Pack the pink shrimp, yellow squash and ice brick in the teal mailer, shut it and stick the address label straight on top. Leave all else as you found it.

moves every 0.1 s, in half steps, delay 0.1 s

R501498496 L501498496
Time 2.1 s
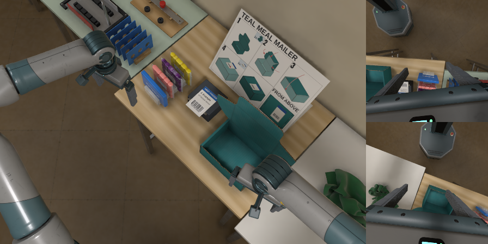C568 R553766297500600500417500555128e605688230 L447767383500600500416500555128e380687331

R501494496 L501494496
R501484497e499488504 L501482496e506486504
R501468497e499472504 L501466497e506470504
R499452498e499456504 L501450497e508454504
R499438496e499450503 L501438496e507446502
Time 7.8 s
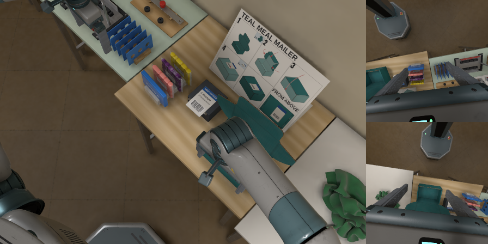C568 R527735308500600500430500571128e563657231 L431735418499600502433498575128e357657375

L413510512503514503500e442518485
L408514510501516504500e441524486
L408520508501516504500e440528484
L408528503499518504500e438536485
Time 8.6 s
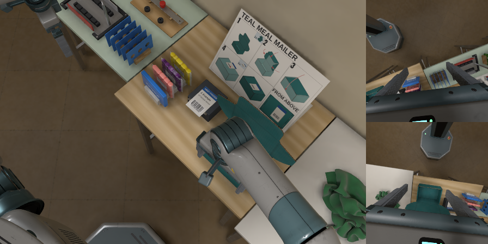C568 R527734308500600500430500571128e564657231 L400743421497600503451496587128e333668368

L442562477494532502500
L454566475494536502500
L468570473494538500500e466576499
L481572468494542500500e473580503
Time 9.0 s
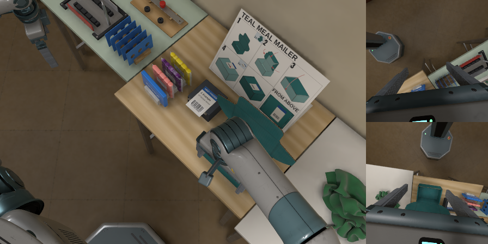C568 R527734308500600500430500571128e564657231 L390754418497600501468498595128e323680366

L493574466493544498500e478586505
L506572466495546497500e491586511
L518570466495548497500e496590514
L531566466495548497500e506588519
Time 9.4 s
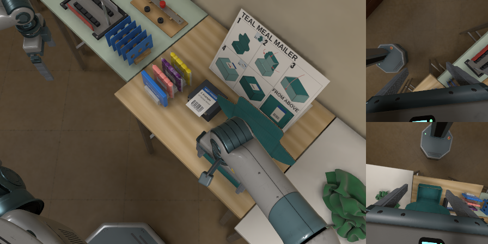C568 R527734308500600500430500571128e564657231 L388767413499600497494503600128e319693366

L540560468497550497500e516586524
L546554468497550497500
L551546468499550496500e525578525
L556540471501548496500e530570526
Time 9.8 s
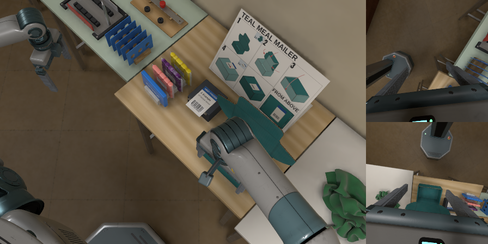C568 R527735308500600500430500571128e564657231 L394779408499600495525505597128e320706369

L556534473503548497500e536560526
L557528475503546497500e538554525
L556520477504542499500e538542525
L554516478504540499500e540536525
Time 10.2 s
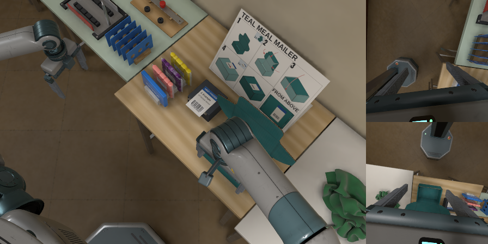C568 R527735308500600500430500571128e564657231 L404786404500600496552504585128e325717373

L551512481504536499500e539532523
L545510483504532499500e539528521
L538506487504528499500e531522517
L532504487504524499500e530518515
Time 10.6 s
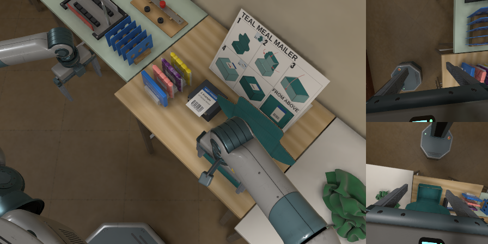C568 R527734308500600500430500571128e564657231 L413789401500600498570502571128e332722377

L526502489502518499500e521512512
L520500491502514499500
L512500492
L504498494502504499500
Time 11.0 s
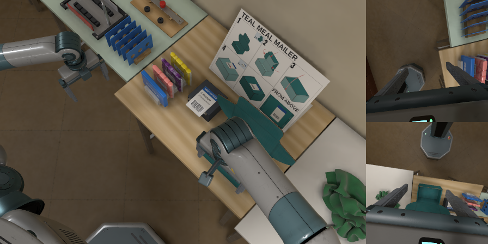C568 R527735308500600500430500571128e563657231 L418790400500600499578501562128e335724379

L501498496
hold
hold
hold
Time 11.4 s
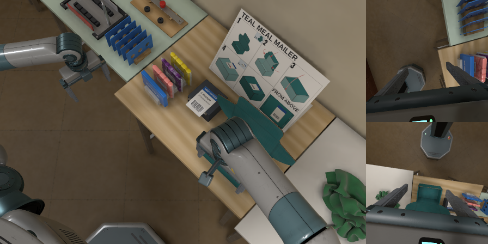C568 R527734308500600500430500571128e563657231 L419790399500600500580500561128e336724379

hold
L501496496
hold
hold
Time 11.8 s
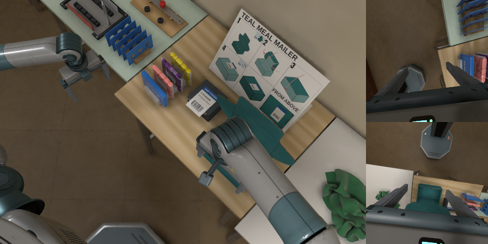C568 R527734308500600500430500571128e563657231 L419790399500600500580500561128e336724379

L499496496
hold
hold
L539502510500500500485
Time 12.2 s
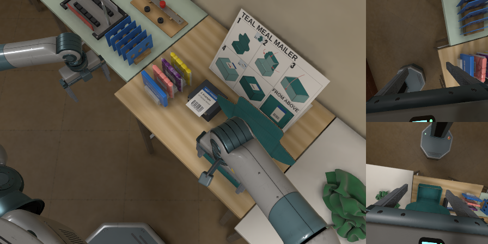C568 R527735308500600500430500571128e563657231 L419789399500600500580500561128e336724379

L580508524500500500470
L613512534
L621512540500500500485
L620512538
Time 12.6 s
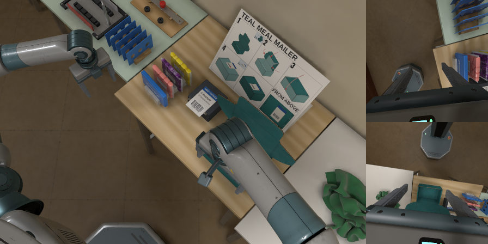C568 R527734308500600500430500571128e563657231 L429791403500600499580500561098e347731384

L618512537502500499485
L616510537
L616510537502500499485
L616512539
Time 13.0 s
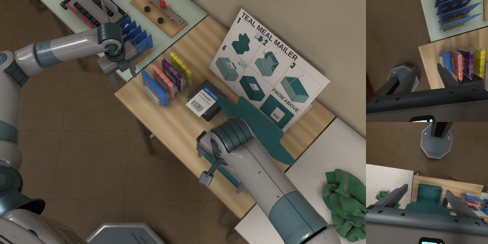C568 R527735308500600500430500571128e563657231 L450793410500600499579501561068e369739389

L618512538502500499485
L618512538
L611510537
L576506525
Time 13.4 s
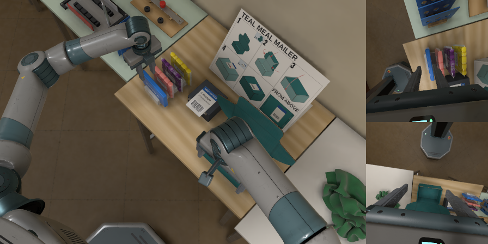C568 R527735308500600500430500571128e563657231 L471796418500600498579501561038e391742390

hold
L509498501504500499500
hold
L497498499
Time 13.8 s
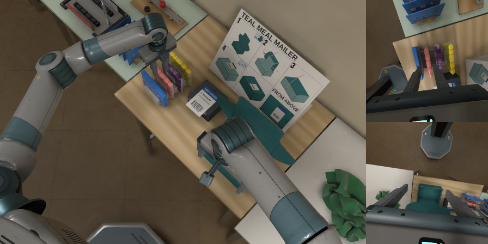C568 R527735308500600500430500571128e563657231 L480797421500600499579501561038e402742390

hold
hold
L507526502
L511556503500498500500
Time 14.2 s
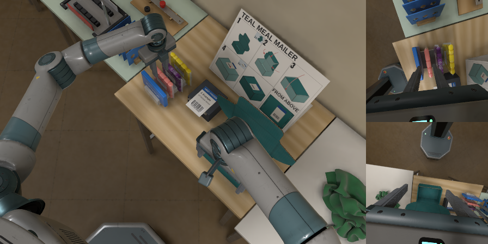C568 R527735308500600500430500571128e563657231 L480797421500600500580500561038e402742390

L509576503
L504574501502498499500
L501556497
L499534498
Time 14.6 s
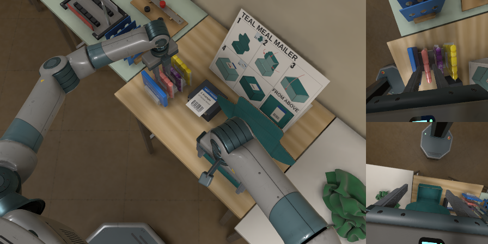C568 R527735308500600500430500571128e563657231 L482808422500600499579501561038e404747388

hold
hold
L501498496
L501498496500500500462
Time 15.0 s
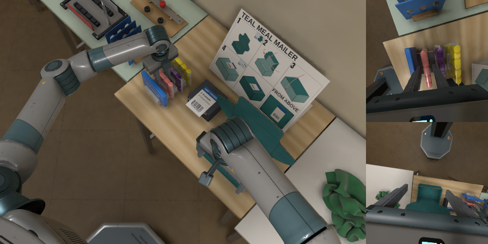C568 R527734308500600500430500571128e563657231 L482813422500600500579500562038e403749387

hold
hold
hold
R503500495500502500500 L499490498
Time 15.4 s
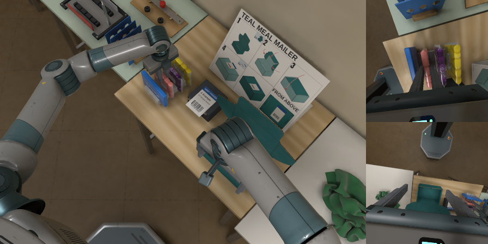C568 R527735308500600500430500571128e563657231 L482813422500600500579500562019e404749387

R519508494500514506500 L499450498
R539516491501528510500 L499404498e505454515
R553524489501538515500 L501368497
R559526487501542515500 L503358491
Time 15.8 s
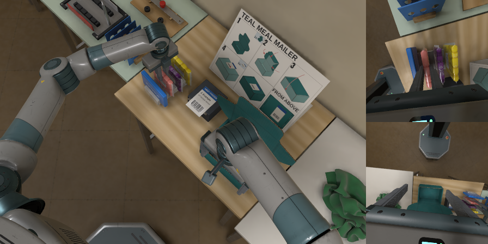C568 R530736308497600500435498576128e565659229 L482807422500600500579500562019e403746388

R559526489501542516500 L518370473503498497500
R558524491501542516500 L537392452506498494500e516446511
R558526491501542516500 L557436424509498489500e518472504
R558526491501542515500 L571472404512498485500e527496497
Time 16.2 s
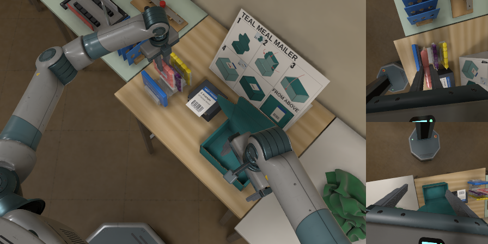C568 R540741306487599502457493590128e570665222 L485785419502600502578497562019e404736391

R558526491501542515500 L580502393513496483500e532524489
R558524491501542515500 L585510389515496482500
R558524491501542515500e516530472 L585514389513496483500
R558524491501540515500e514528472 L584512392513496481500
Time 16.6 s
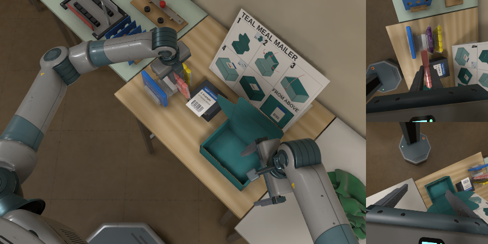C568 R551745305479598506483490598128e574671216 L498782402511599511576485563019e408737390

R559524493501540515500 L583512390513496481500
R559524493501542515500 L582512391515498480500
R558524496501542515500 L583510390515498482500
R557526494501542515500 L582512392515498482500
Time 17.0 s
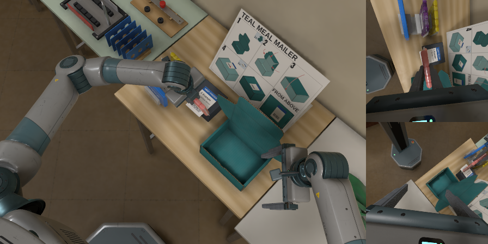C568 R562750304472595512508490599128e576676211 L514785384521596520572471563019e419743386

R559524495501542515500 L584512392513496483500
R559524495501542515500 L582510392513496481500
R559524495501542515500 L582510391515496480500
R558524496503542514500e507524489 L580510391515498480500
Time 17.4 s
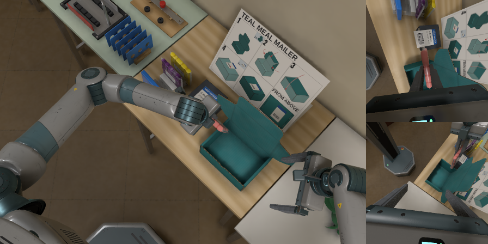C568 R572754304467592520534492594128e578682206 L529788365530591529567458561019e433749379

R558524496501542515500 L580510391515498482500
R558522496501542515500 L576508399513498483500
R559522495501542515500 L552504428511498488500
R556522496503540514500 L524500465
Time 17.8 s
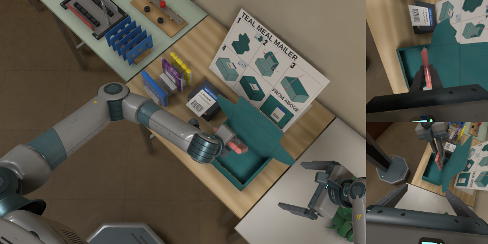C568 R583759303465589529558496582128e579686203 L544790346539584538561446558019e449754367

R538514500501528510500
R515504501 L496498501
hold
hold
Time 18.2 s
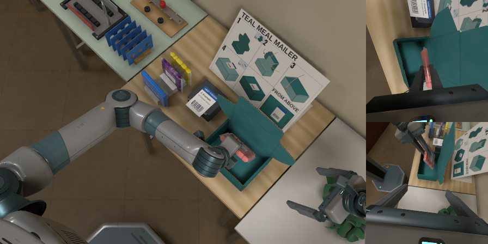C568 R591762303464586536572501570128e580690201 L547791342541582540559443557019e452755364

hold
hold
hold
R494496500 L494496502
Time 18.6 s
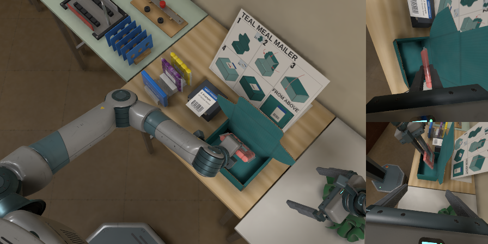C568 R591762303465586536572500570128e580690201 L547791342541582540559443557019e453755364

R492494501
hold
hold
hold
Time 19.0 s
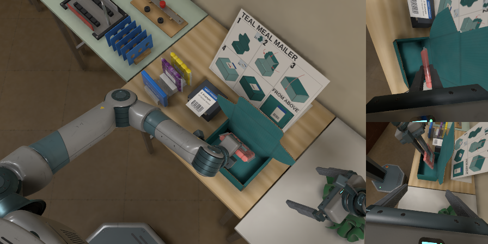C568 R591762303465586536572500570128e580690201 L547791342541582540559443557019e452755364

L502528506506500494500
R496498499 L509560514511500488500
L511586520514500485500
L513586519514500485500
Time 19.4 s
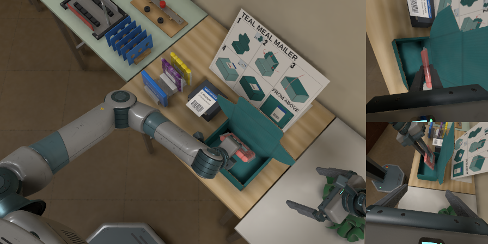C568 R591762303465586536572500570128e580690201 L548795343543580542558440555019e451757363

L512584517512500485500
L511578513511500488500
L508566512508500491500e487530485
L504554507503500497513e494518489
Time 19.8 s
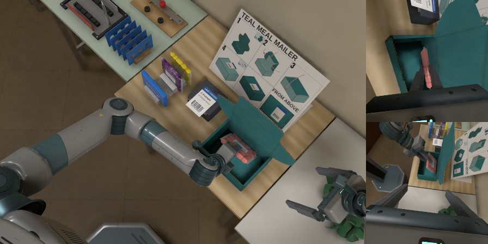C568 R591762303465586536572500570128e580690201 L551811347549573548552431550019e446766361

L498532501492500507500
L489520491481500519503
L483508487473500526500
L480508484472500528504
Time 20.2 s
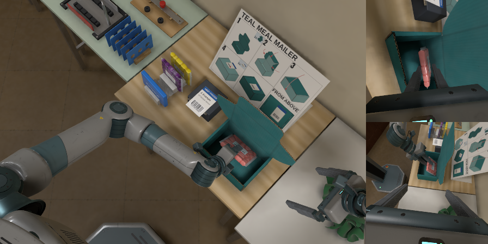C568 R591762303465586536572500570128e580690201 L551818347547575546554434552035e446767360

L480508484470500531500
L482508483472500530503
L485508486470500531500
L485508488473500528500
